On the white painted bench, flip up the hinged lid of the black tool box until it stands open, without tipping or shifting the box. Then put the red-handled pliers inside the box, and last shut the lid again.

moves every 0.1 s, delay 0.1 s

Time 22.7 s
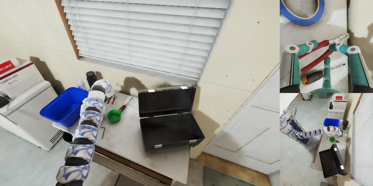C544 R436699448500590544587478545040t500467646i514508642m470519647e434635350

hold
R499497499
R499495499
R499491499e500489502
R499486499
R499481499e500479502
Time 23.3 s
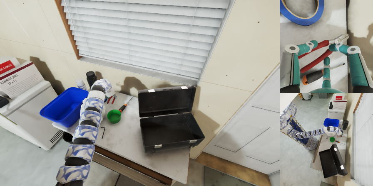C544 R436698448500590544587478545040t500467646i514508642m470519647e434634350

R498477499e500476502
R499472499e500471502
R498468499e500468502
R499465499e500466502
R499463499e500464502
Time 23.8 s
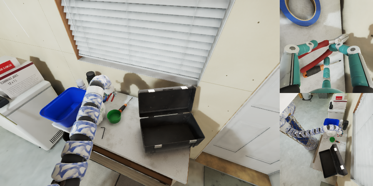C544 R436689448500590544587478545040t500467646i514508642m470519647e434625350

R499464499e500465502
R499467499e499467502
R498469499e499470502
R498470499e499470502
R498470499e500470502
